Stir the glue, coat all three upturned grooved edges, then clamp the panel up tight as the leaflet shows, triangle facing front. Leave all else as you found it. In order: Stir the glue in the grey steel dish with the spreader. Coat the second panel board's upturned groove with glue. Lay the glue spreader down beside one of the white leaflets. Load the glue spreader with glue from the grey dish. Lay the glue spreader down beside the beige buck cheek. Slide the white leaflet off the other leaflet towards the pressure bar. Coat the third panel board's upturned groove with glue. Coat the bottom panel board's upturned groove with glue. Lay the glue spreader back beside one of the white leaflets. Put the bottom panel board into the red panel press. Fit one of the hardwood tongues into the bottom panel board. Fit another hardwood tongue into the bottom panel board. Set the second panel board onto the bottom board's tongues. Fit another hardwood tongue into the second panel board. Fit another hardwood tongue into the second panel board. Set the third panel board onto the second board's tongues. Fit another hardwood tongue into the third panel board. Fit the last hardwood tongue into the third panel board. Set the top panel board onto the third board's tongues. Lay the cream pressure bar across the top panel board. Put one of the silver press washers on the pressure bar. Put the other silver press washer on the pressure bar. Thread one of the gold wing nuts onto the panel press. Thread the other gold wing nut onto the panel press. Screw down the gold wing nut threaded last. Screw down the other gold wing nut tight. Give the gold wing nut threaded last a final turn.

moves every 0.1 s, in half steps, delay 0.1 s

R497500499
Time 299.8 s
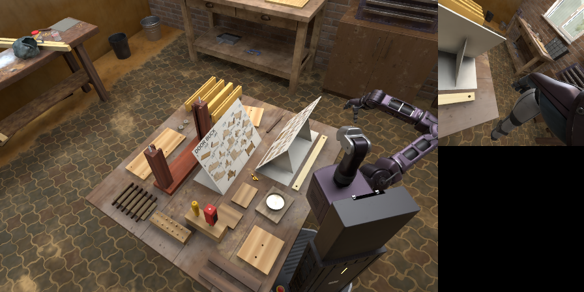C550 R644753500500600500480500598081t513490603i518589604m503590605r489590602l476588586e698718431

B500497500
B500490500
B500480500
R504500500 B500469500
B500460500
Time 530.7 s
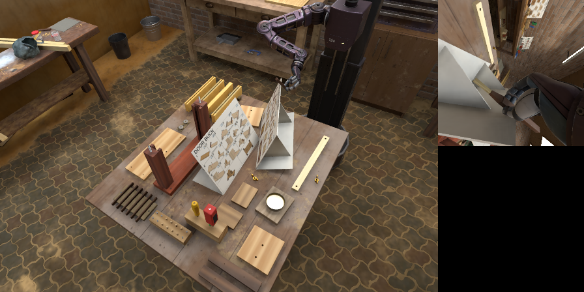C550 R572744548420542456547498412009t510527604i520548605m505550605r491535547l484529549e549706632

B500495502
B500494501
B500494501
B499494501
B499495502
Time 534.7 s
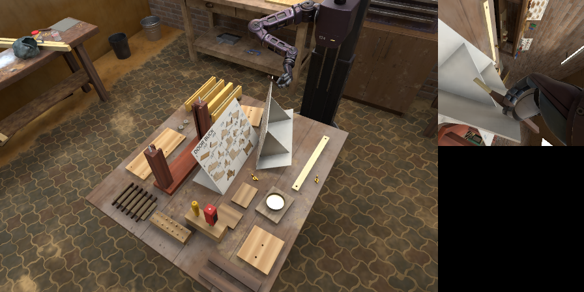C550 R562744555422542454550498413009t510527604i520548605m505550605r491535547l484529549e537706638

B500496501
B500496501
B500496501
B500496501
B499495501
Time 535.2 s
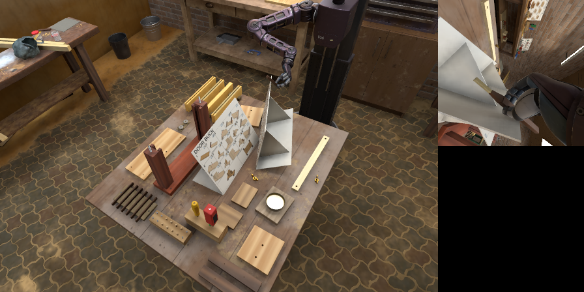C550 R561744556422542454550498414009t510527604i520548605m505550605r491535547l484529549e536706639

B499495501
B500495501
B500495502
B500495502
B500495502
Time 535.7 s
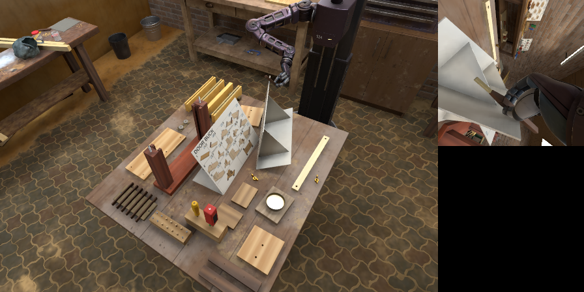C550 R559744557422542453551498414009t510527604i520548605m505550605r491535547l484529549e534706640

B500494501
B500494501
B500494501
B499495502
B499495502
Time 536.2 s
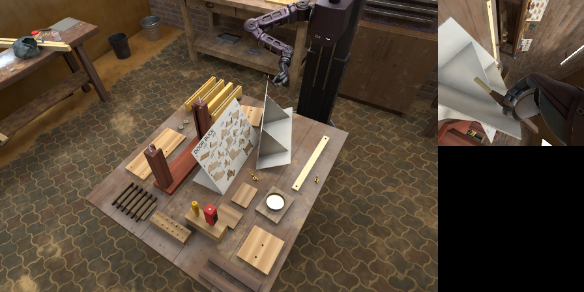C550 R557744558422542453551498414009t510527604i520548605m505550605r491535547l484529549e531706641

B500495502
B500494501
B500494501
B500495501
B500495502
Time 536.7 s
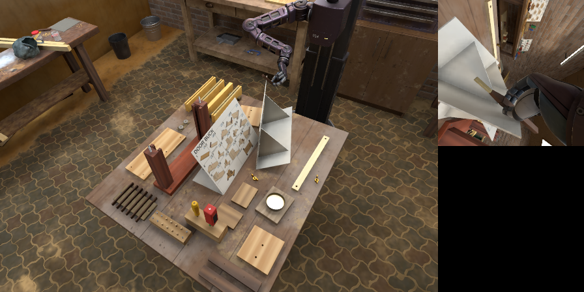C550 R555744560423542452552498414009t510527604i520548605m505550605r491535547l484529549e528706642

B500495502
B500495501
B499496501
B499496501
B500496501
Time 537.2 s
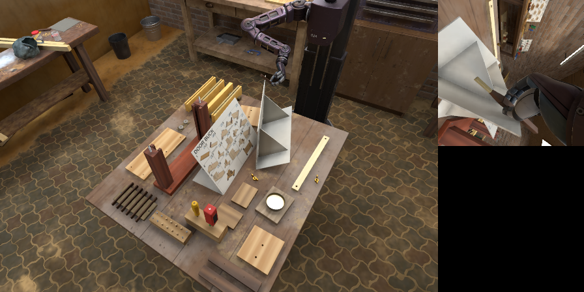C550 R554745561423542452552498415009t510527604i520548605m505550605r491535547l484529549e527706643

B500496501
B500497501
B500497501
B500497501
hold
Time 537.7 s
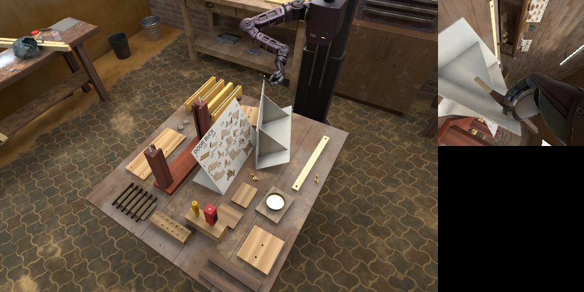C550 R553744561423542452552498415009t510527604i520548605m505550605r491535547l484529549e525706644

B500498500
hold
B500498501
hold
hold
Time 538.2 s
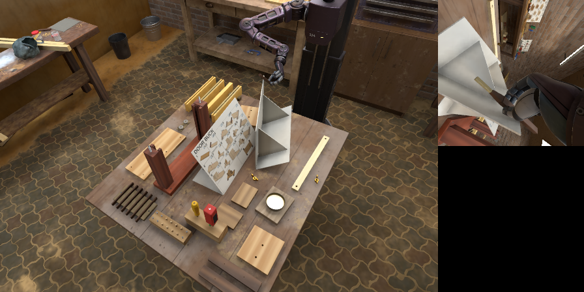C550 R552744562423542452552498415009t510527604i520548605m505550605r491535547l484529549e525706644

hold
B500498500
B500496501
B500494502
B499492502
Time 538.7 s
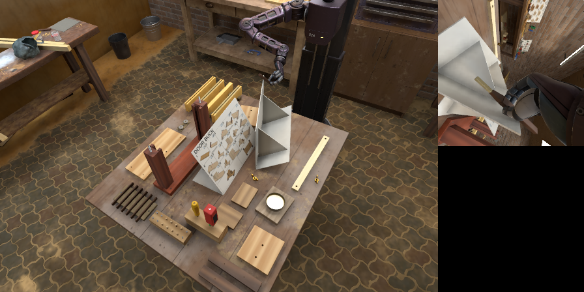C550 R552744562423542451553498415009t510527604i520548605m505550605r491535547l484529549e524706644

B499491502
B500491503
B500491503
B500492502
B500494501
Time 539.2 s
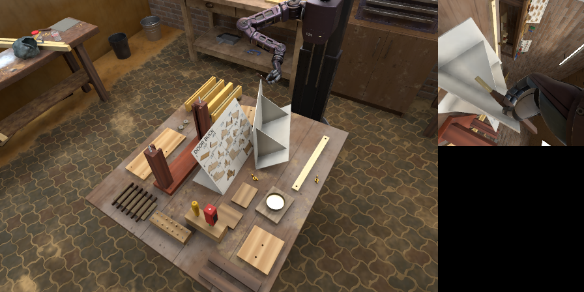C550 R549744564424542451553498415009t510527604i520548605m505550605r491535547l484529549e520706646

B500496501
hold
hold
B500500500
B500499500
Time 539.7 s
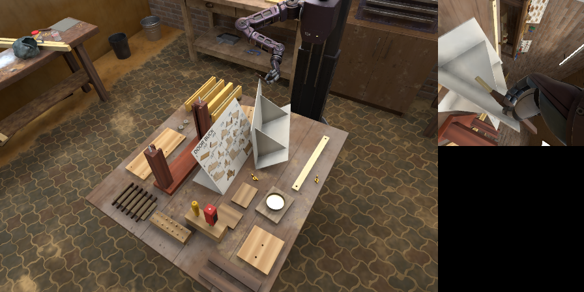C550 R548744565424542451554498416009t510527604i520548605m505550605r491535547l484529549e519706647

hold
B500498501
B500497501
hold
B499497501
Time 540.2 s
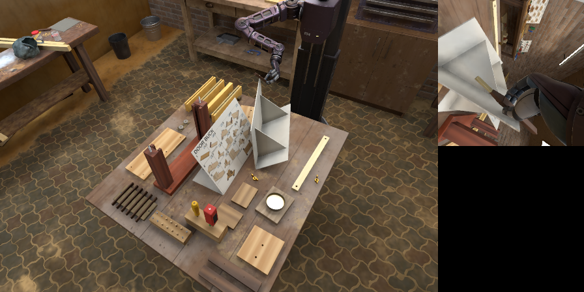C550 R547744565424542450554498416009t510527605i520548605m505550605r491535547l484529549e518706647

B499497501
B500496501
B500497501
B500496501
B500496501
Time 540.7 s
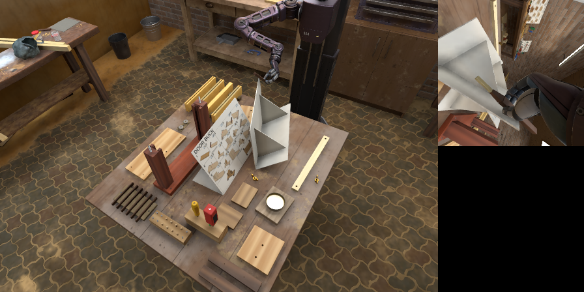C550 R546745566424542450554498416009t510527604i520548605m505550605r491535547l484529549e517706648

B500495501
B500495501
B500495501
B500495502
B499495502
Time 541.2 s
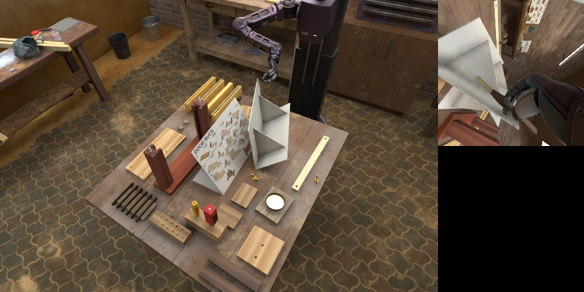C550 R544744567424542450554498416009t510527605i520548605m505550605r491535547l484529549e514706649

B499495501
B500495501
B500494502
B500494502
B500495501
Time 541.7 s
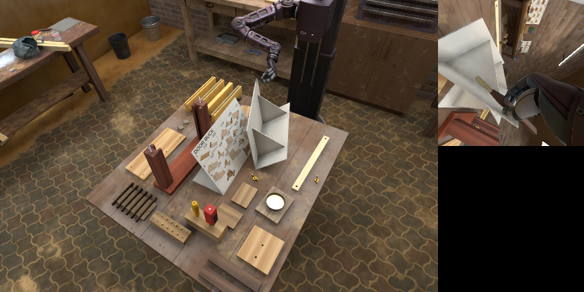C550 R543744568425542449555498416009t510527605i520548605m505550605r491535547l484529549e512706650

B500495501
B500494502
B500494502
B500495501
B499495501
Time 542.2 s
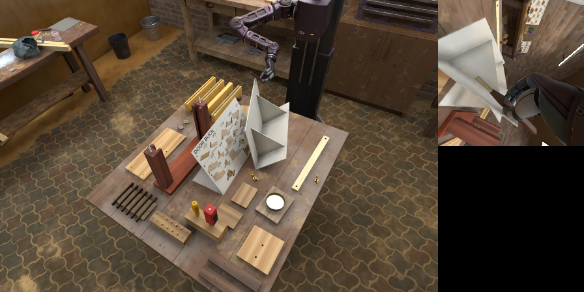C550 R541744569425542449555498417009t510527605i520548605m505550605r491535547l484529549e510706650

B499495502
B500495502
B500495501
B500495501
B500495501
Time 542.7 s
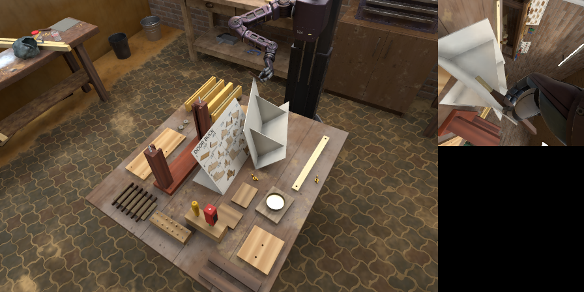C550 R539744570425542449556498417009t510527605i520548605m505550605r491535547l484529549e508706651

B500496501
B500496501
B500496501
B500497501
B499497501
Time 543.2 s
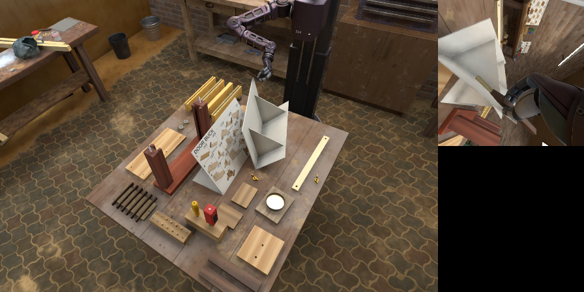C550 R537744571425542448556498417009t511527605i520548605m505550605r491535547l484529549e506706652

hold
B500498501
B500498501
B500498501
B500498500
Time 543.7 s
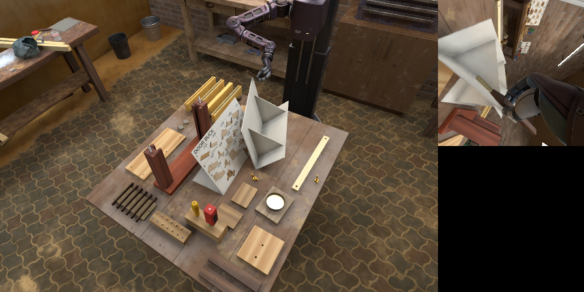C550 R537745571426542448556498417009t511527605i520548605m505550605r491535547l484529549e505706653

hold
hold
hold
B500496501
B500490503
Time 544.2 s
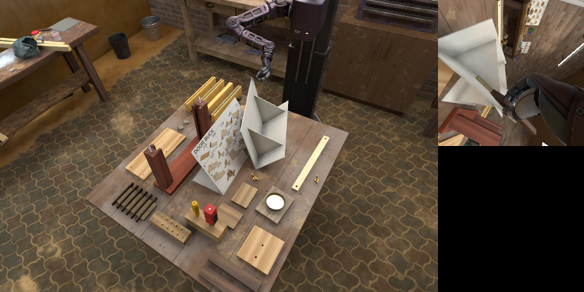C550 R536744572426542448556498417009t511527605i520548605m505550605r491535547l484529549e504706653

B499482505
B499475507
B499468509
B499463511
B499457512
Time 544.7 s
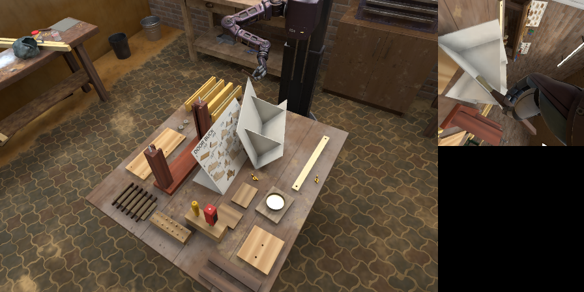C550 R528744576427542446558498419009t511527605i520548605m505550605r491535547l484529549e493706657

B499452513
B498447514
B498443516
B498441517
B499438517
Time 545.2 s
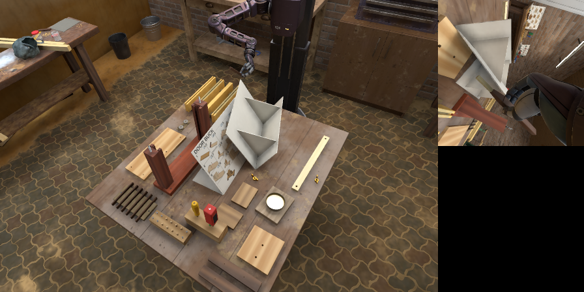C550 R510744586430542442563498422009t511527605i520548605m505550605r491535547l484529549e470706665

B499436517
B498436518
B498436518
B498437517
B498439517
